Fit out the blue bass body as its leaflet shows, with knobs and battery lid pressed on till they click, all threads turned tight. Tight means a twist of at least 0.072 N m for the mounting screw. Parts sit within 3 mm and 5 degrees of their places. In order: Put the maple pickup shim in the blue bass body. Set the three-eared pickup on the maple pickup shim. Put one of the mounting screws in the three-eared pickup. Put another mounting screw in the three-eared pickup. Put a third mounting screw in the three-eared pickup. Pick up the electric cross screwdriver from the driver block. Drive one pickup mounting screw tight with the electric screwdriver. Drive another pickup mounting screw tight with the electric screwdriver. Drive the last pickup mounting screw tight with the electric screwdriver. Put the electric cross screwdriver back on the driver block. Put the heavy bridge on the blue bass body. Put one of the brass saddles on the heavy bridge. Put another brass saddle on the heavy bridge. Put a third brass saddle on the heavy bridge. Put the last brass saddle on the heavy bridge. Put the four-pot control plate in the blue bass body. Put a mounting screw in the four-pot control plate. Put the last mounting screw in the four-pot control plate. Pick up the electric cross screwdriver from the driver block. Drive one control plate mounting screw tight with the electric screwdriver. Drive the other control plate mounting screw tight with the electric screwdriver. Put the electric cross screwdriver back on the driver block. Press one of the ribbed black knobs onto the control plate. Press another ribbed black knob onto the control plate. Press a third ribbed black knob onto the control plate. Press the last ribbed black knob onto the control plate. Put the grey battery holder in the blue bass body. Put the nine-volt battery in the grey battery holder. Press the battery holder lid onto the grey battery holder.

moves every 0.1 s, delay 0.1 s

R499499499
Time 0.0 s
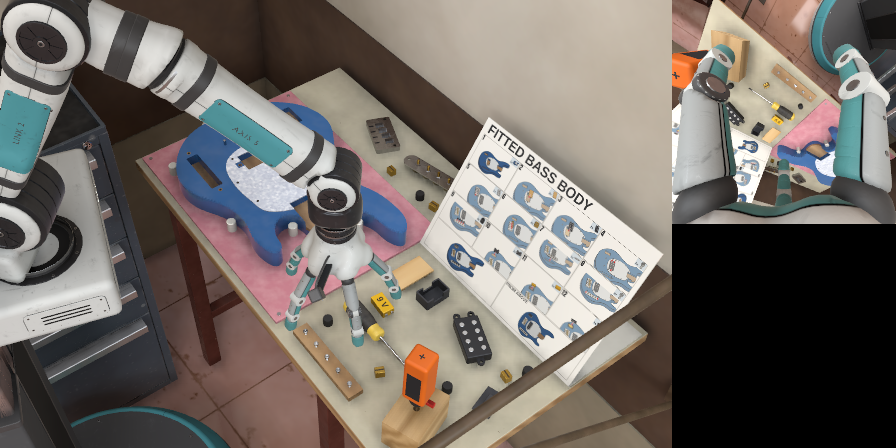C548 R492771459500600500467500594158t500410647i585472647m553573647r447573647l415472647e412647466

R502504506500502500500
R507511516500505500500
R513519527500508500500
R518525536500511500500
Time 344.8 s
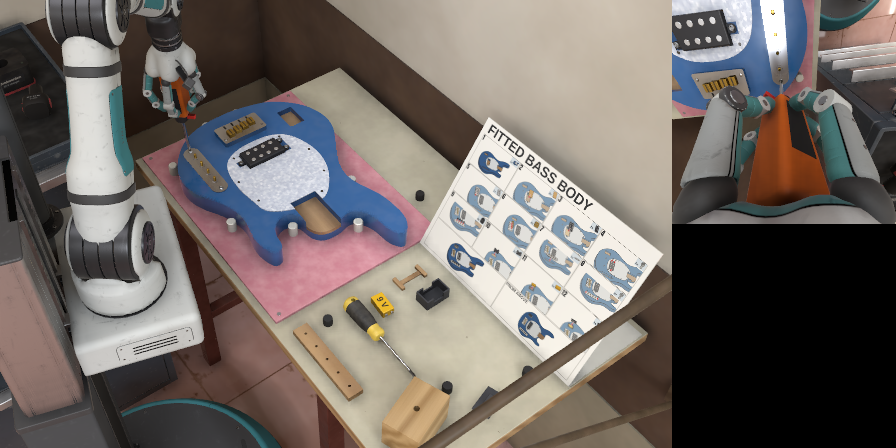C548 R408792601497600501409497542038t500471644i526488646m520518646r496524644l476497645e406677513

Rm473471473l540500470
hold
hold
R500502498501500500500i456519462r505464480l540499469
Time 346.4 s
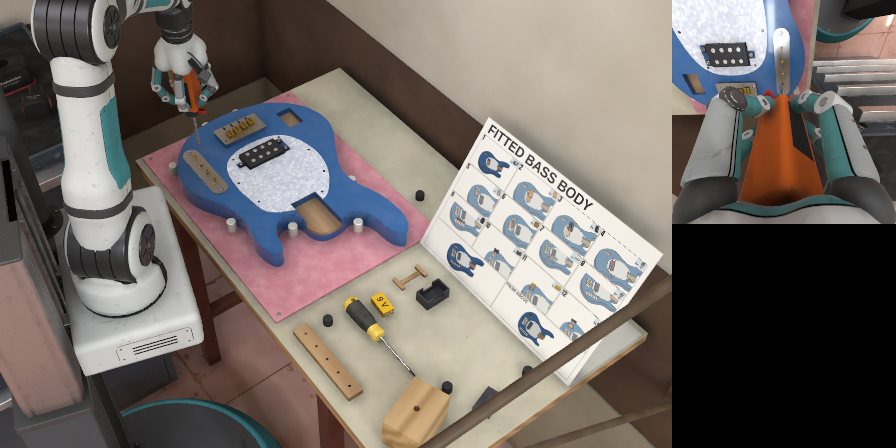C548 R420777584497600502407496536036t500470645i525490646m515520645r491522644l474494645e407670492

R532506454499504499500
R533501453499504500500
R533498453499504500500
R532498453499504499500
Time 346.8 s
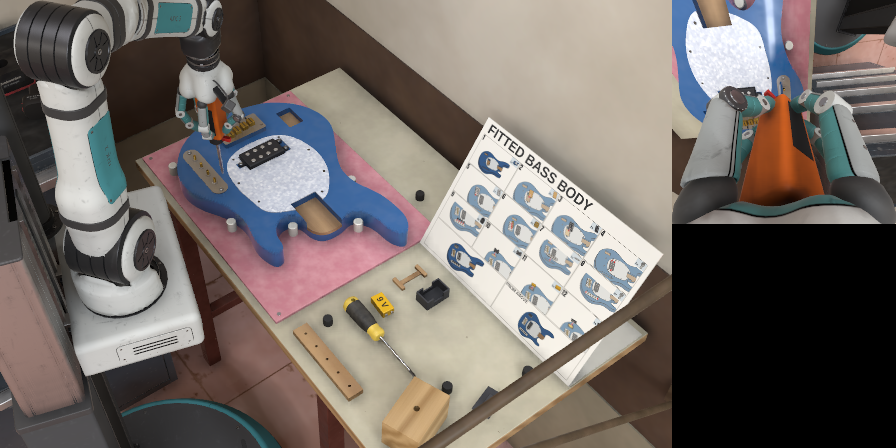C548 R436779562497600502409496542037t500470645i525490646m515520645r491522644l474494645e405668478

R532499453499504499500
R533499453499504500500m476468469r518466471
R533499453499504500500
R533499453499504499500
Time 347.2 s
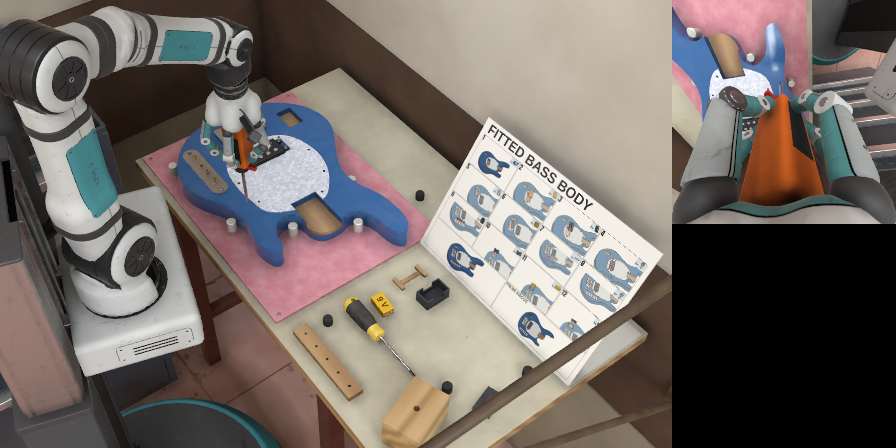C548 R449778544497600502412496547037t500470645i525490646m515520645r491522644l474494645e399668469

R533499453499504499500
R533498453499504499500
R533498453499504500500
R533499453499504500500
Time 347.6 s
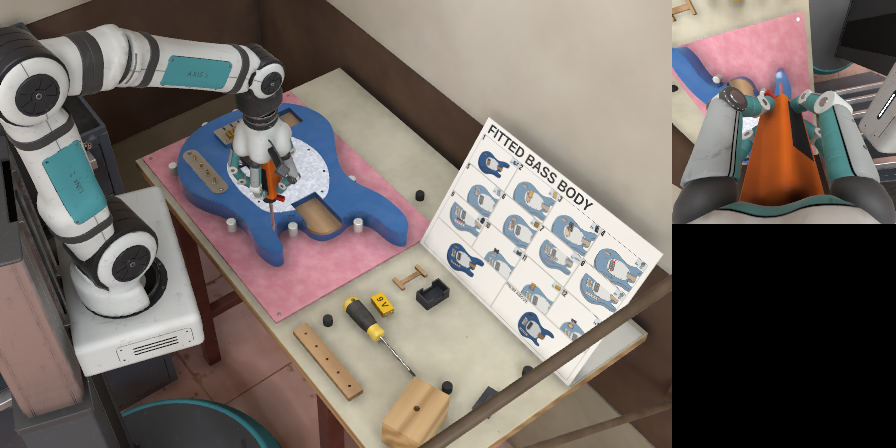C548 R463778524497600503415496552037t500470645i525490646m515520645r491522644l474494645e394669467

R533499453499504499500
R533499452499504499500
R533499452499504500500
R533499453499504500500
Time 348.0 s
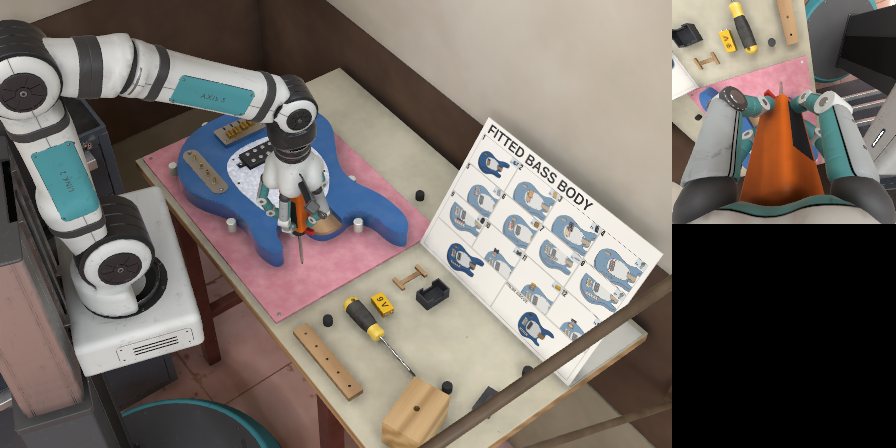C548 R477778504497600503418496558037t500470645i525490646m515520645r491522644l474494645e394669471

R534499454499504499500
R534498453499504499500
R533498453499504500500
R533499453499504500500t500533480i458515466m477468470r517466472
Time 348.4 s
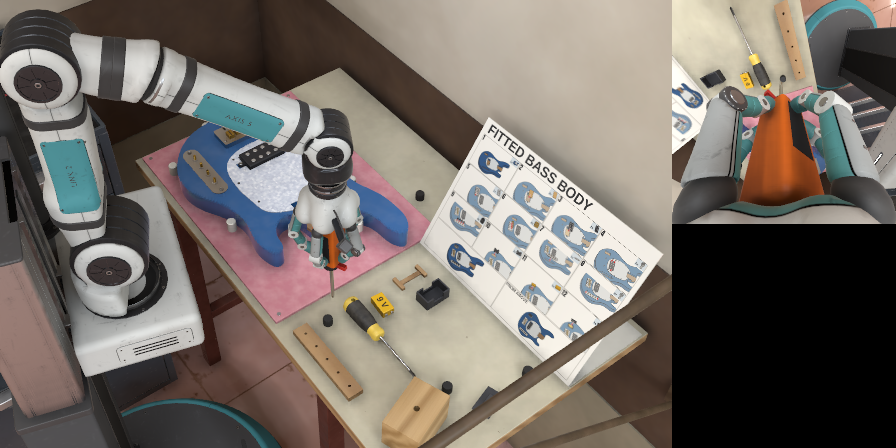C548 R493778481497600503423496563037t500470645i525490646m515520645r491522644l474494645e403668474

R533499453499504500500
R533499453499504499500
R533499454499504499500
R533499454499505500500
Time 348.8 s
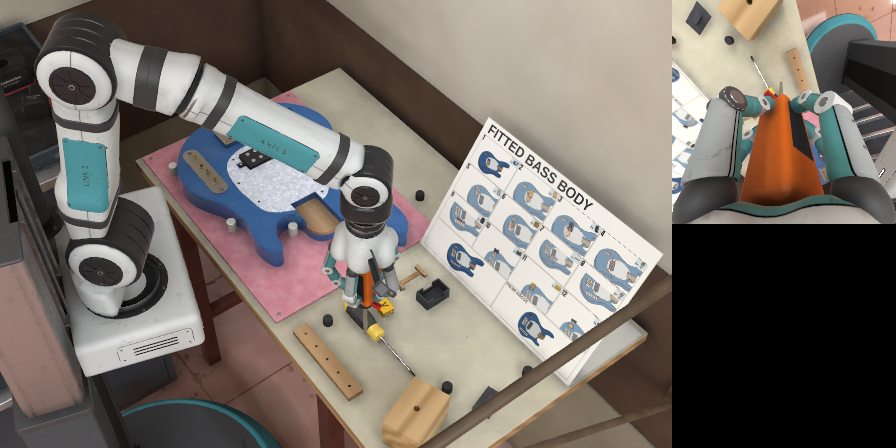C548 R506777464498600503426496567037t500470645i525490646m515520645r491522644l474494645e417669473

R533500454499505500500
R532501454499504500500
R529503458500503500500
R521506469500502499500
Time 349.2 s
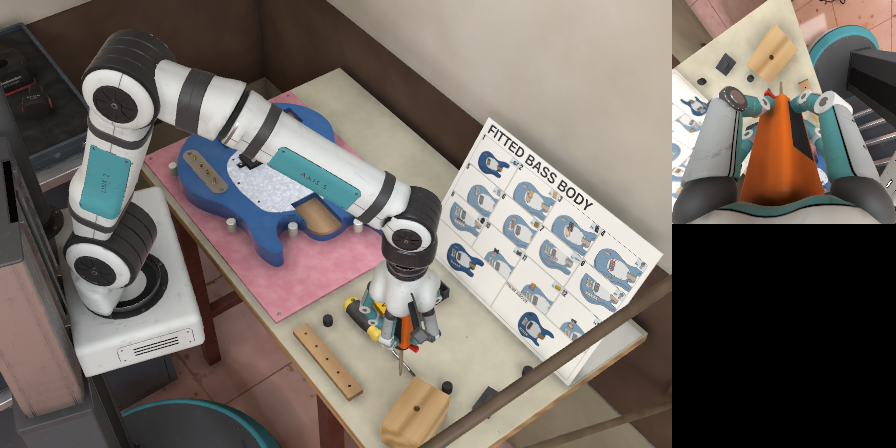C548 R520778444497600503431496572037t500470645i525490646m515520645r491522644l474494645e432673466

R512508482499502499500
R504505493
R500501499
hold
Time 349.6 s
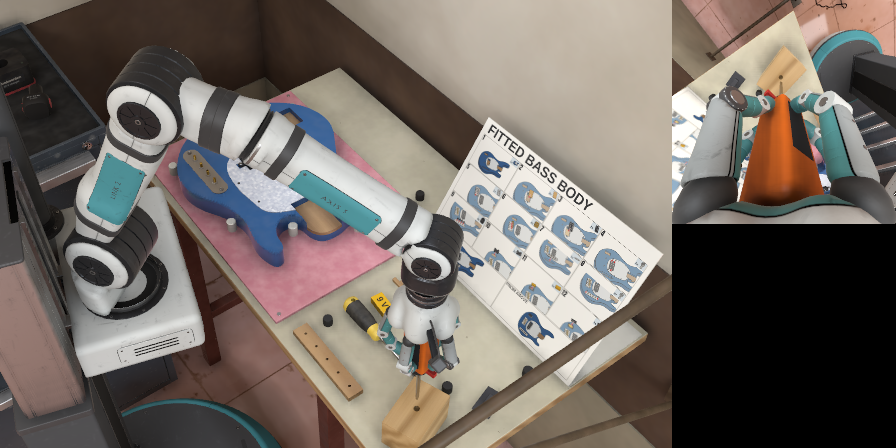C548 R523781439498600502432497573037t500470645i525490646m515520645r491522644l474494645e437675464

hold
hold
hold
R499499500
hold
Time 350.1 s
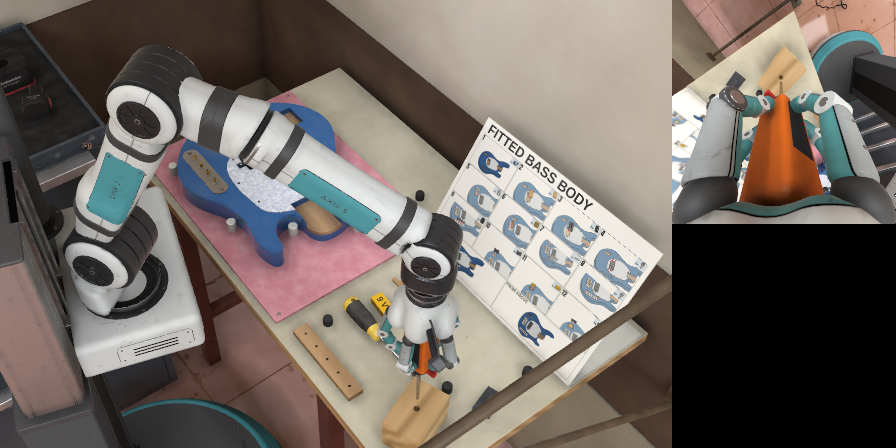C548 R523782439498600502432497573037t500470645i525490646m515520645r491522644l474494645e437675464

hold
hold
hold
Rt500533479r517466473
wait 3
R498507500
R498515500499500499500
R498516500m478467471
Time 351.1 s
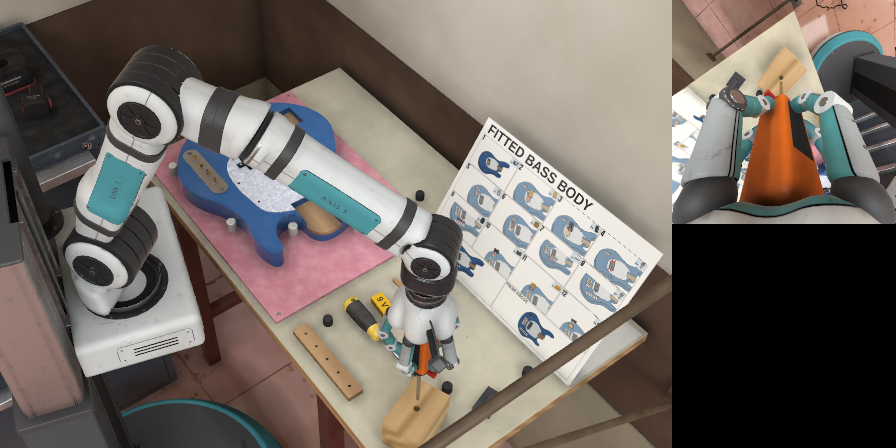C548 R523785439498600502432497573037t500470645i525490646m515520645r491522644l474494645e438676464

R499511500
R499508500
R499509500
R498514500
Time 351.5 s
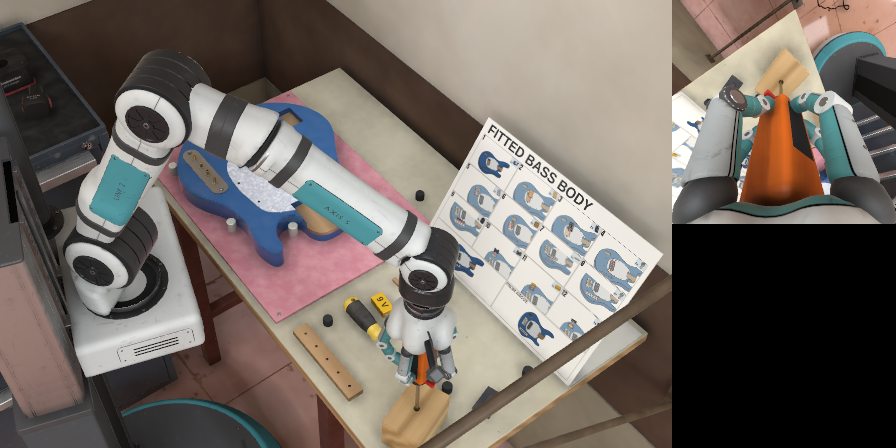C548 R523791439498600501432498573037t500470645i525490646m516520645r491522644l474494645e440677464

R498520499
R499523499
R499522500
R499517500r516467474
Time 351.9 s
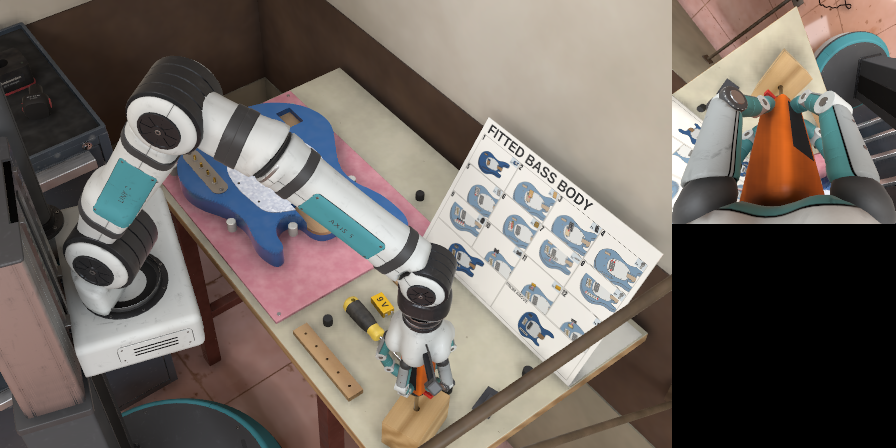C548 R523801439498600501432498573037t500470645i525490646m516520645r491522644l474494645e444679462

R498511500
R498504500
hold
hold
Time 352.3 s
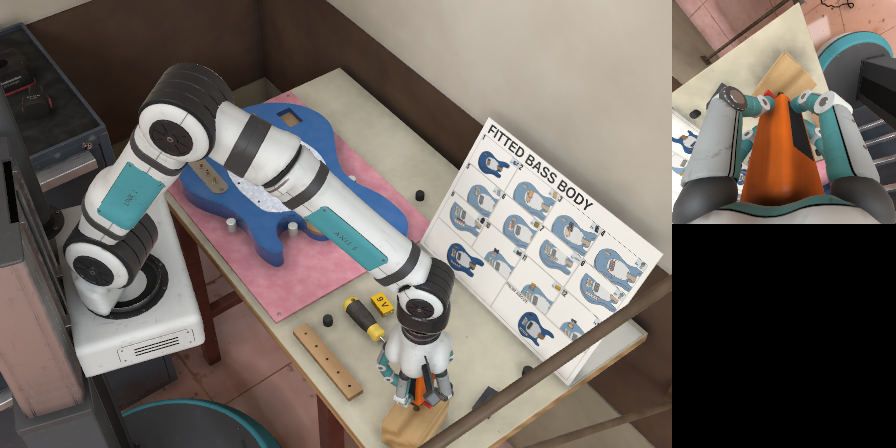C548 R523804439498600501432498573037t500470645i525490646m516520645r491522644l474494645e446680462

R499499500t500518491i475508486m487481488r509481489l523506487
Rt500499500i499500500m500499500r500499500l501500500
Ri501500500m500501500r500500501l499500500
Rr500500499
Rt500501499m500500499r500500499
Rt500500499i500500499m500500499l500500499
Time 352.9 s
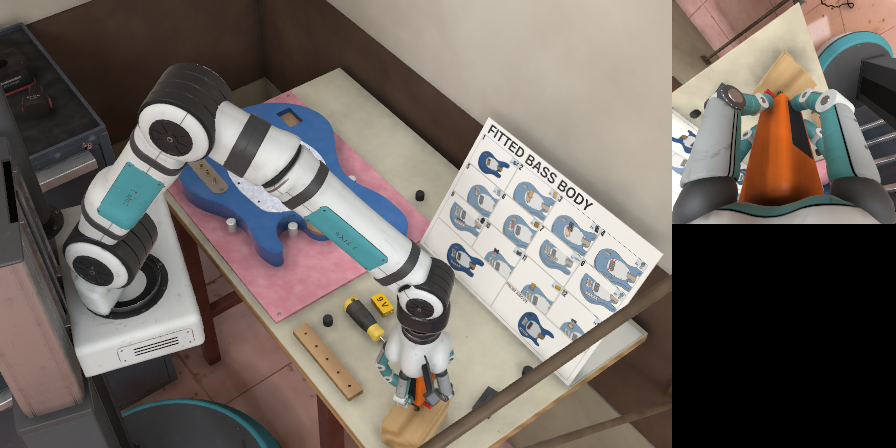C548 R523804439498600501432498573042t500467645i528489646m517522646r490524645l472493646e446680462

Rt500496500i504499500m503504500r497503500l496499500
Rt500490501i512497500m508511500r488510501l489495500
Rt500488501i514497500m508512501r484512502l487494501
R499499500t500492501i509498500r489508502l491495501
Rt500498500i504500500
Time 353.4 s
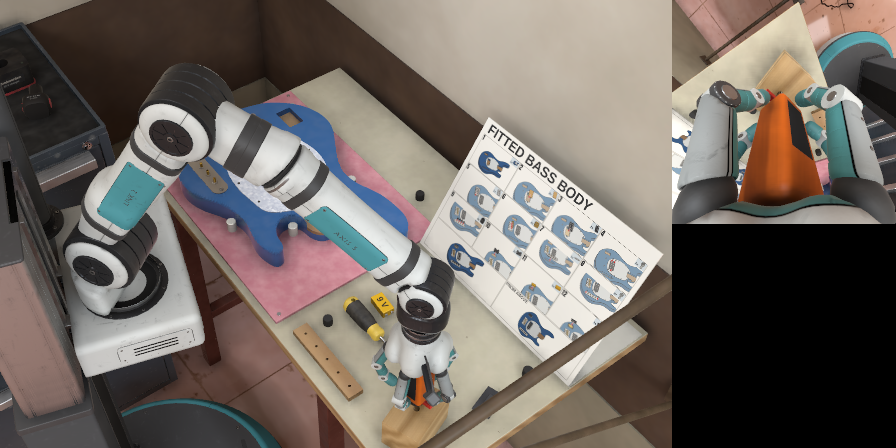C548 R523804439498600501432498573068t500455646i540486646m524533646r477534646l460488646e446680462

Rt500502500l499499500
Rm500501500r499500500
hold
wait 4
R499487500
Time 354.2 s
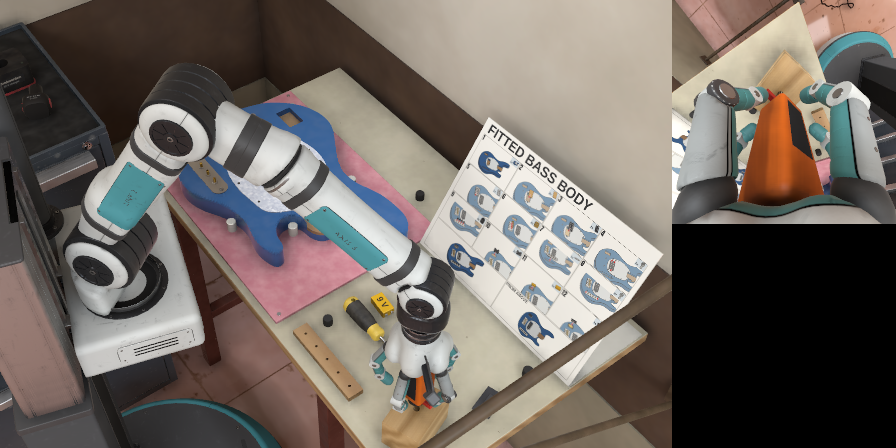C548 R523804439498600501432498573069t500457646i540487646m525534647r475534647l460487646e446680462

R499474500
R499460500
R499452500
R500448500
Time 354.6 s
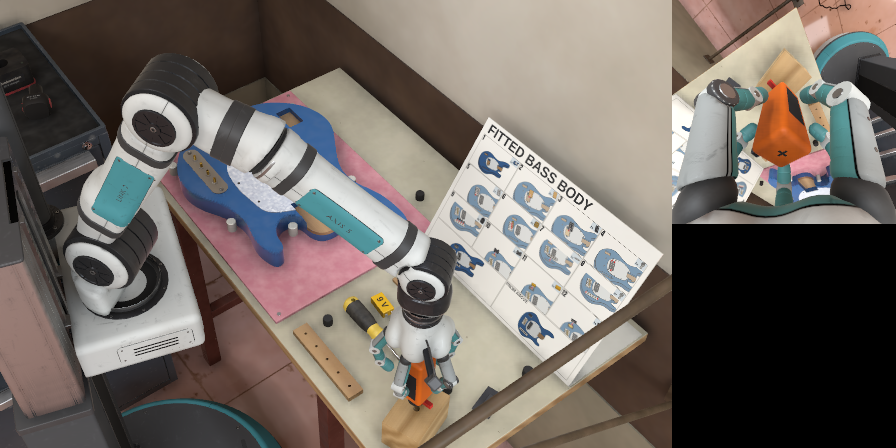C548 R523788439499600501432498573069t500457646i540487646m525534647r475534647l460487646e439676464

R500447501500501500500
R503448504500505500500
R507453509500510501500
R514474517500519501500
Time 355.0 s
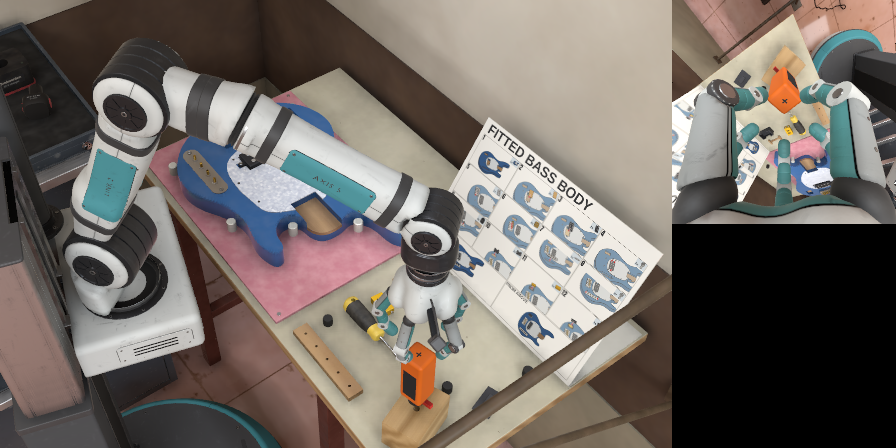C548 R525766441499600501438498578069t500457646i540487646m525534647r475534647l460487646e432673466

R520499524500526500500
R523521527500529500500
R523534525500529500500
R524540522500529500500
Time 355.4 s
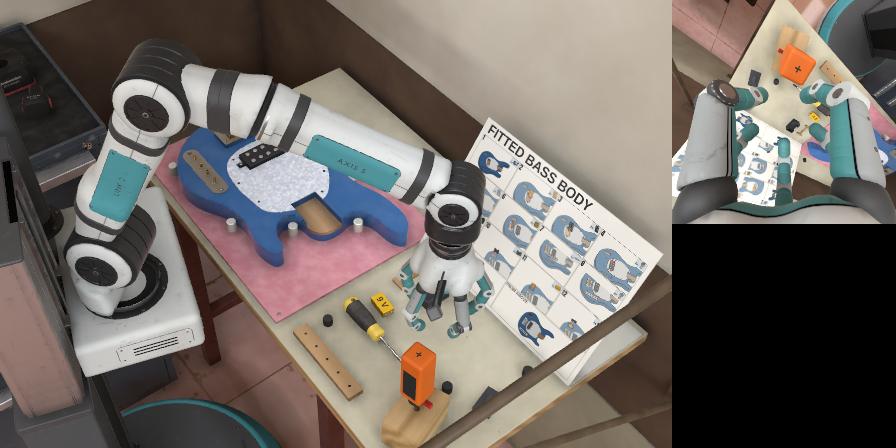C548 R535773452498600501475499597069t500457646i540487646m525534647r475534647l460487646e441677468

R525541518500529499500
R527541514500529499500
R528541511500529499500
R529541509499528499500
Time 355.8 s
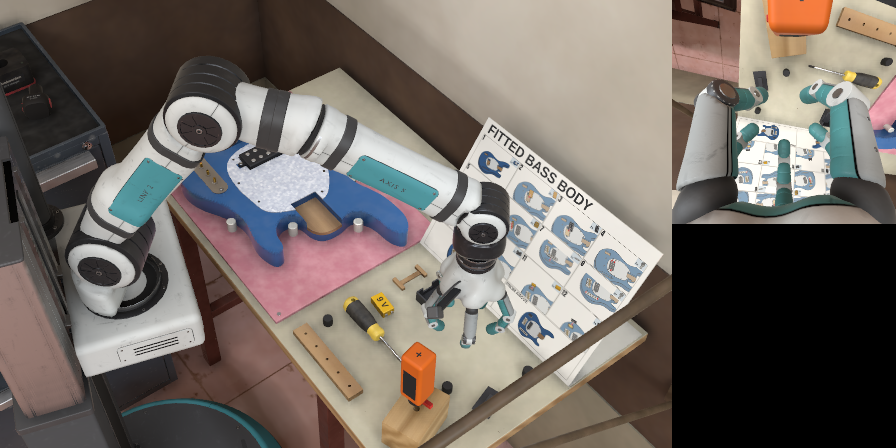C548 R547791459499600501519499598069t500457646i540487646m525534647r475534647l460487646e456685469

R530541506499528499500
R531541504500529499500
R531540502500528499500
R530538501500527499500
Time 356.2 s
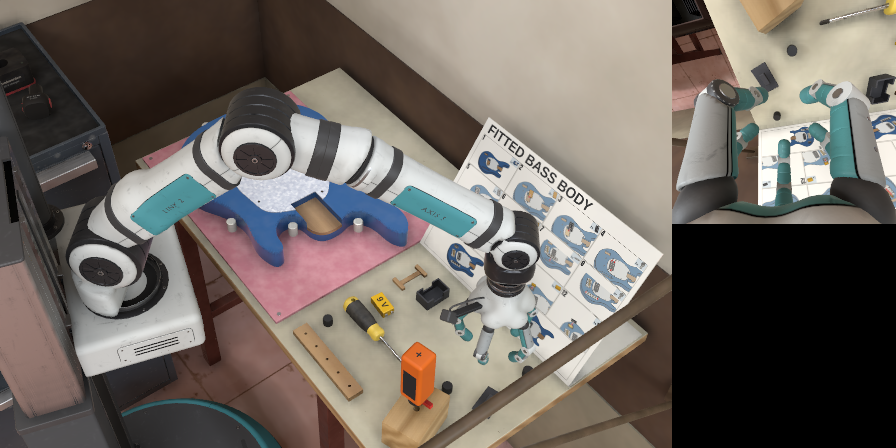C548 R561810461499600500558500581069t500457646i540487646m525534647r475534647l460487646e471700469

R529536500500526499500
R523528499500520499500
R515518499500513499500
R507508500500507499500
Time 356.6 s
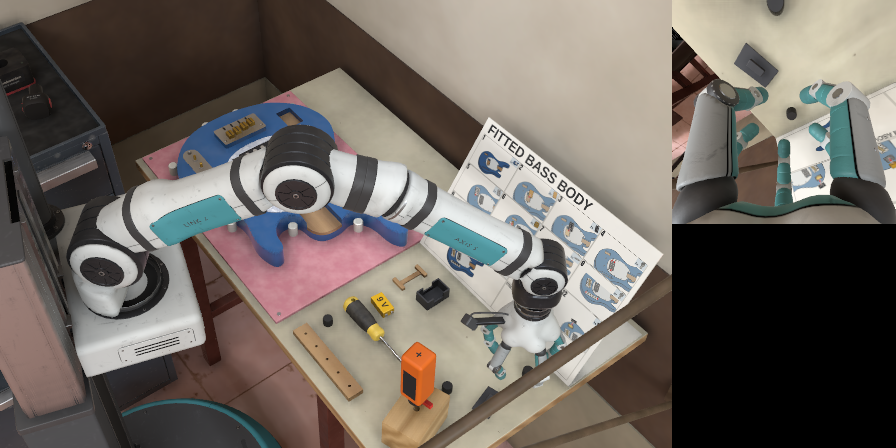C548 R572823461499600500581501559069t500457646i540487646m525534647r475534647l460487646e481714468

hold
hold
hold
hold
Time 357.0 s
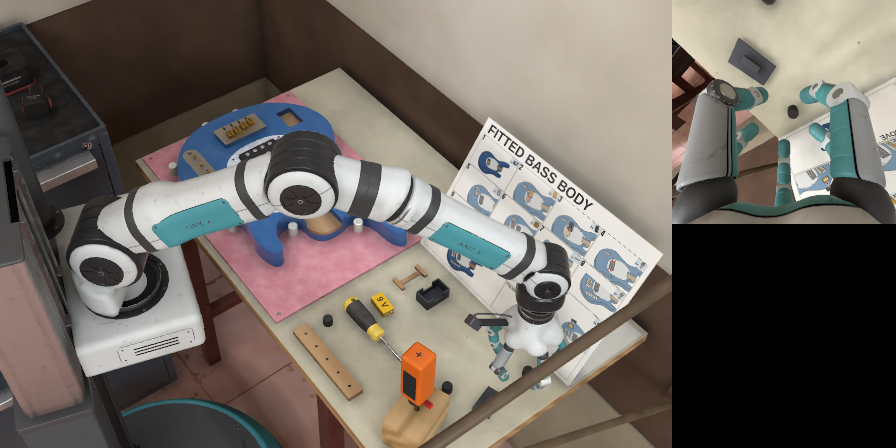C548 R572823461500600500581500558070t500457646i541487646m525534647r475535647l459487647e481715468

hold
Rt500493503i511496503m504505502r496505502l489496503
Rt500478505i533489502m513518504r487518504l467489502
Rt500463502i551483495m522530502r478530502l449483495
Rt500464498i557481483m522531498r477531498l443482483
Rt500476496i536488486m516522496r484522496l464488486
